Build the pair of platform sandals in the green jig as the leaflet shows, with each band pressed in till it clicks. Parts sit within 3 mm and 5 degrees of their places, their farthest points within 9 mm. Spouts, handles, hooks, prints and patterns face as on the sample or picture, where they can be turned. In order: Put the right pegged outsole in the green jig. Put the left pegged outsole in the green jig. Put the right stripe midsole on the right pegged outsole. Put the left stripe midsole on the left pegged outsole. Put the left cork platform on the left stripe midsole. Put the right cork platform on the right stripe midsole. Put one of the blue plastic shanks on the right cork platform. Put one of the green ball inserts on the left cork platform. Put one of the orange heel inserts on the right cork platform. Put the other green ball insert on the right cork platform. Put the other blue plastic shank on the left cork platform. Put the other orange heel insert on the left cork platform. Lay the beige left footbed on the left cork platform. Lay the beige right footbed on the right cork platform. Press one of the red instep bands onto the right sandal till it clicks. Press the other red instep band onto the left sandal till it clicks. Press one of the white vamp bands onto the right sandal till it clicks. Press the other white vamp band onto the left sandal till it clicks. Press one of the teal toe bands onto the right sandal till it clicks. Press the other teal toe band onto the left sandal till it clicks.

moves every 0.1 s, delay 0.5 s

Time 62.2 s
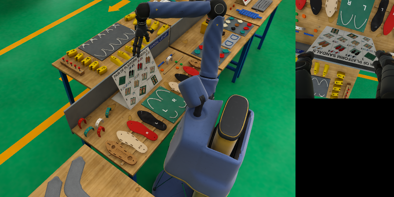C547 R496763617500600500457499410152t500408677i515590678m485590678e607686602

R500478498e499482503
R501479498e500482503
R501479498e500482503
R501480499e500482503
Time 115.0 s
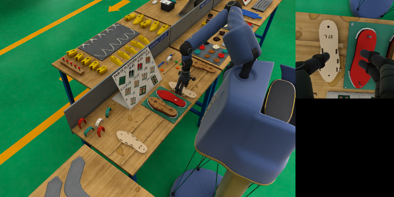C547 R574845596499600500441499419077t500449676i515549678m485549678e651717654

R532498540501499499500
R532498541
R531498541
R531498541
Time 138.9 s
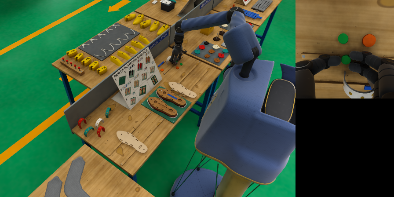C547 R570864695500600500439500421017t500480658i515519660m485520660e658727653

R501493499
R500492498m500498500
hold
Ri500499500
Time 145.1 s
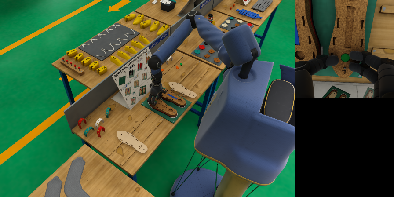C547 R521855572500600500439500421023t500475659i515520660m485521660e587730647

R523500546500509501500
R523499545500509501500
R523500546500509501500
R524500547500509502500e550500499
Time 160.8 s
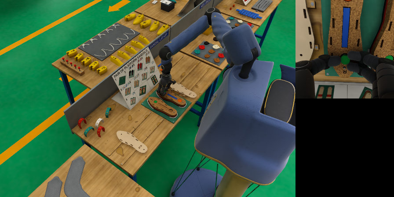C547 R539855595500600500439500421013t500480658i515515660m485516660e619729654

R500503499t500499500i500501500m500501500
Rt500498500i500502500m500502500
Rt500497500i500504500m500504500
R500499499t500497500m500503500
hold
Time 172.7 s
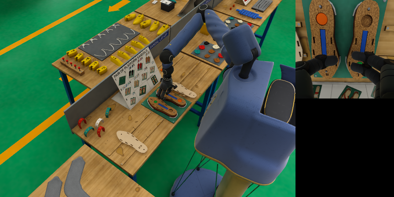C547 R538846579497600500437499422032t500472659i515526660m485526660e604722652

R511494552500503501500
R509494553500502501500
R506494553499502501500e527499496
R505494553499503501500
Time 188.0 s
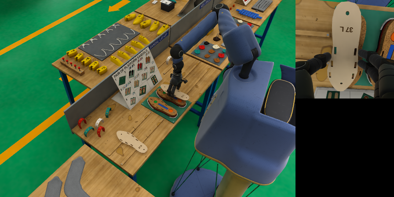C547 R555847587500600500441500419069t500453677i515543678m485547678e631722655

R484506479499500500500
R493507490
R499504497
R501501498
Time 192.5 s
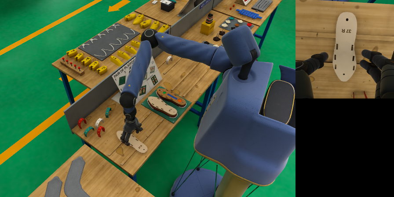C547 R480849487500600501438501421085t500445677i515553678m485553678e511725582

R501511498501500501500
R501516498
R500517499t500504500i500496500m500496500
R501515499t500512500i500488500m500488500
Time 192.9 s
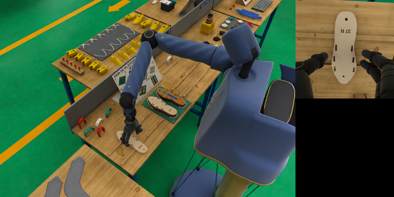C547 R480851487500600500438500422085t500445677i515553678m485553678e511726582

R501511498t500512500i500488500
R500506499t500502500i500499500m500499500
R500502499t500502500i500501500m500498500
Rt500505499i500499500m500496499
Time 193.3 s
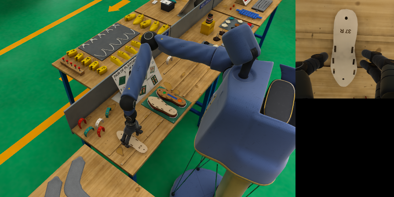C547 R480855487500600501438500422085t500445677i515553678m485553678e511729581

Rt500507499m500494499
Rt500508499i500495499m500493499
hold
R501499499i500498500
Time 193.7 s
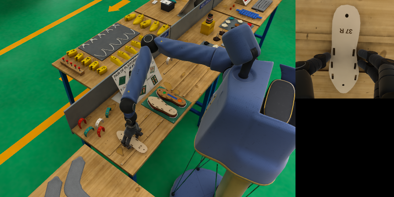C547 R480860487500600501438500422070t500452677i515543678m485546678e511733581

R501494499m500492499
R502487500e501489504
R507479507t500508499i500497499m500491499
R514474517
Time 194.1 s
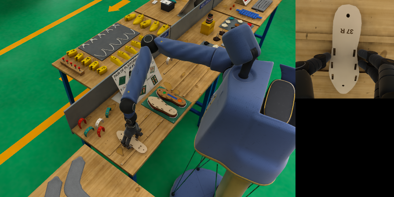C547 R480861487500600501438500422069t500453676i515542677m485547678e511733581

R522478529
R529487538500499500500
R533493543e529492542
R533495543e531492542
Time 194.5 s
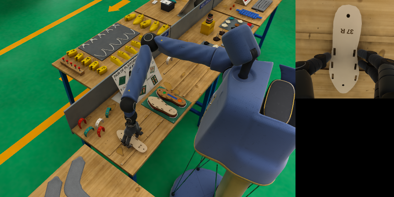C547 R480857488499600501438500422068t500454676i515542678m485547678e511731581

R532495542e534495541
R532496542e537496541
R532495542e540495540
R533495542500499499500e543495539
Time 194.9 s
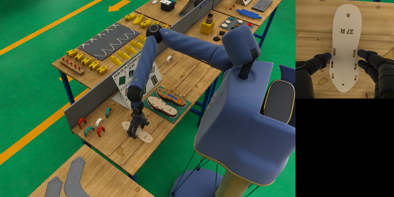C547 R491850502499600500438499421068t500454676i515541677m485547678e519724595

R534495543e546494538
R532494543
R532496543
R533496543501500499500e554495533
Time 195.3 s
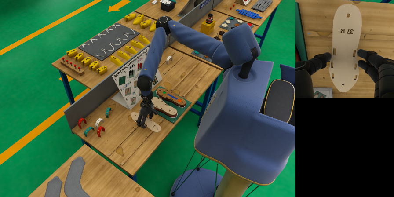C547 R505848522498600500439499421068t500454676i515541677m485547678e535721613

R533495542
R532495542
R532496542
R532495542e567497523
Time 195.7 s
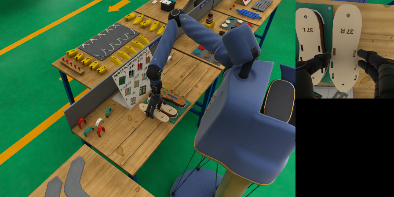C547 R520846541499600500439499421068t500454676i515541677m485547678e555718631

R532495542500499499500e568495519
R531498540e569501516
R525504533e557506511
R519512525501500500500e540509506
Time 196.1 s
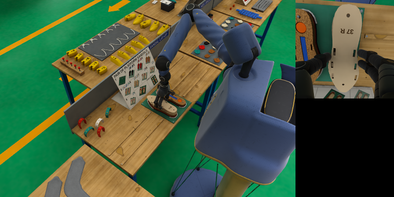C547 R534845561499600500439500420068t500454676i515541677m485547678e581717645

R510514514e521507503
R504513504
R501507499
hold
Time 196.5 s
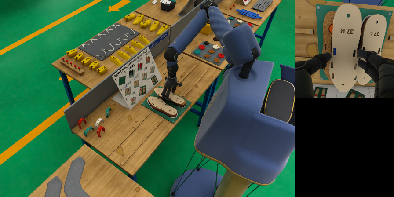C547 R548844580500600499440499420068t500454676i515541677m485547678e611716653

hold
R501498499
hold
R500500499501500500500
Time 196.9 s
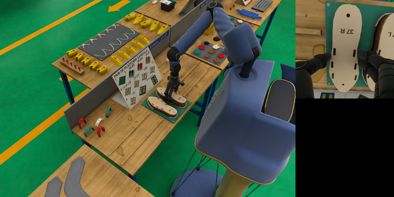C547 R552850585500600500440500420068t500454676i515541677m485547678e621719655

R500501498503500501500
R501503498503500502500
R501505499502500501500
R501505499t500504500i500499500m500495500
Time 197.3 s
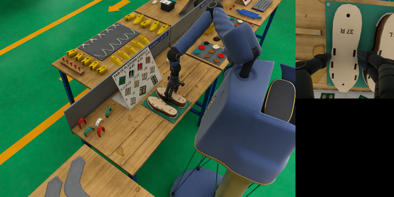C547 R553851585500600500440500420068t500454676i515541677m485547678e621719655

R500502499t500499500i500499500m500499500
R500500499t500498500i500502500m500501500
Rt500497500i500503500m500503500
Rt500497500i500504500m500504500
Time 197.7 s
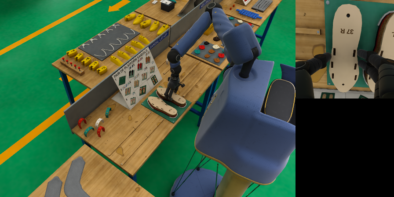C547 R553852585498600503440502420068t500454676i515541677m485547678e619720655

Rt500496500i500507500m500505500
Ri500507501m500502500
hold
R501496498t500505500i500497501m500495500
R501491498
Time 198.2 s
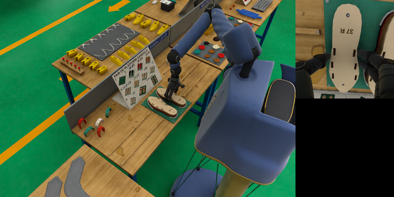C547 R552853585498600504440502420072t500451676i515543677m485549678e618721654

R496484495m500495500
R487477490i500499500m500499500
R475478483t500505500i500496500m500496500e470485495
R464486476t500501500i500499500m500499500
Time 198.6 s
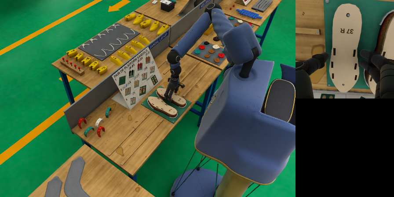C547 R552854585498600504440502420080t500448676i515550678m485552678e618721654

R458492472m500498500
R456495472t500498500
R456497471e448496483
R457497471499500500500
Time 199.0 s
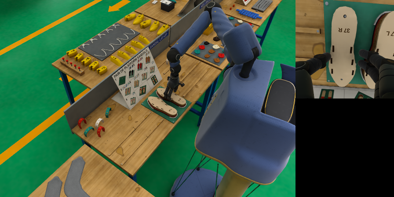C547 R550847583498600504440502420071t500453676i515546678m485547678e616718654

R456496471
R456497472
R456497472e458501477
R456497471e460499477
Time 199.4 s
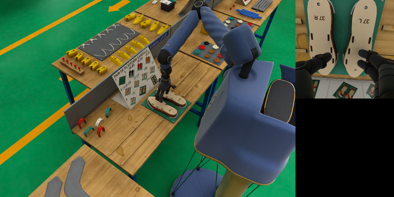C547 R532843573499600504440502420068t500454676i515544678m485546678e592714648

R456497471e462499476
R456497471e463502474
R456497471499500500500e465504473
R456496472e468502474
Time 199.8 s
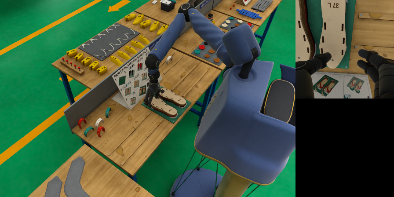C547 R513843560499600503440502420069t500454676i515545678m485545678e569714639

R456497472e467503470
R456497471e469504471
R456497471e469504468
R456497472e470504467
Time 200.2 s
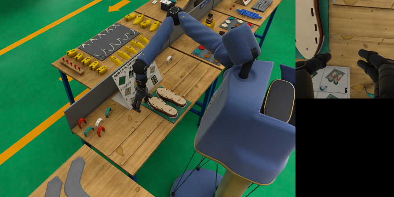C547 R493842548499600503440502420069t500454676i515545678m485545678e550713626

R456497471e472503467
R455496471499500501500e473503465
R456497471e474506464
R456496472e474504460
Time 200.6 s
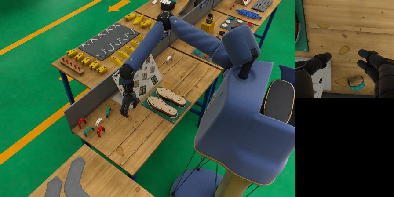C547 R473841536500600502440501420069t500454676i515545678m485545678e534714613

R457498472e475504458
R457498472
R462498476
R472503481
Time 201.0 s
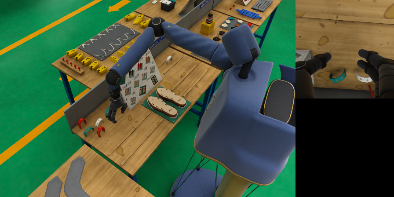C547 R453840523500600501440501420069t500454676i515545678m485545678e521715597

R483507488
R493509494
R499508499
hold
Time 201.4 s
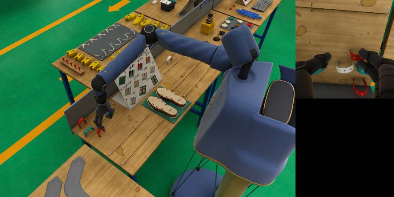C547 R433839511500600500440501420069t500454676i515545678m485545678e509716578

hold
hold
R501504498
R502510497499500500500
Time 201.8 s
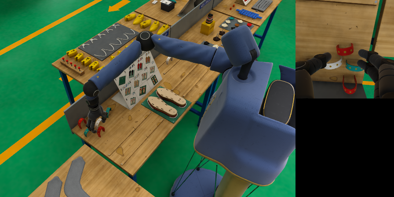C547 R424842506500600501440501420069t500454676i515545678m485545678e505719568

R502515497
R502517498t500504500i500496500m500496500e498512496
R502515498t500512500i500488500m500488500e498509495
R501510499t500512500i500488500m500488500
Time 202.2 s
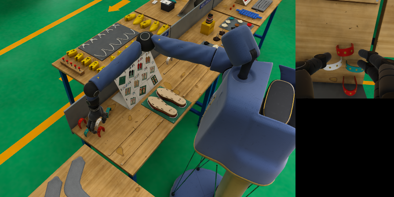C547 R424843506500600501440500420069t500454676i515545678m485545678e505720569

R501505499t500512500i500487500m500488500
Rt500504499i500496499m500497499
Rt500517495i500485496m500489497
Rt500530489i500475492m500481493
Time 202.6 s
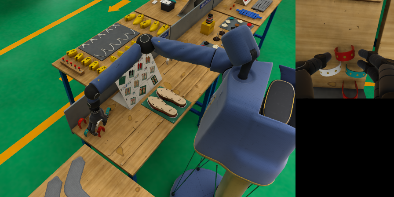C547 R425850505500600500440500420068t500454676i515544678m485545678e505724568

Rt500533487i500471491m500479493
Rt500533487i500466489m500483494
Rt500530489i500462489m500491498
R500495498t500528490i500459488
